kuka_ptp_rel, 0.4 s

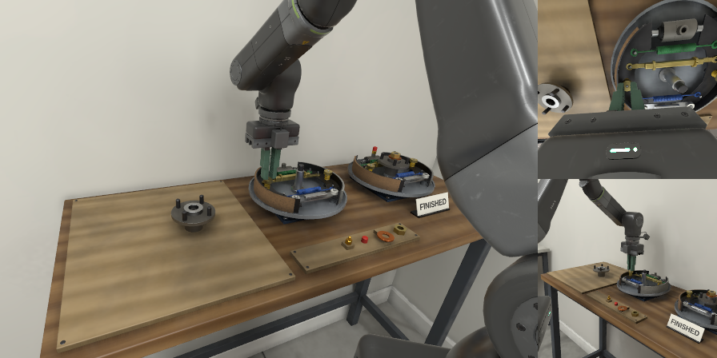R joints -41 46 78 0 57 6, 512 311 85, -1 0 -100, 57 -82 0, 10. Torso joints 495. Base. Camera -142 242 386, 90 9 -43, 15 -99 9

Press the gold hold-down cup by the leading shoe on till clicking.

PTP_REL {A1 -0.01, A2 0.76, A3 0.34, A4 0.00, A5 -1.07, A6 0.01}
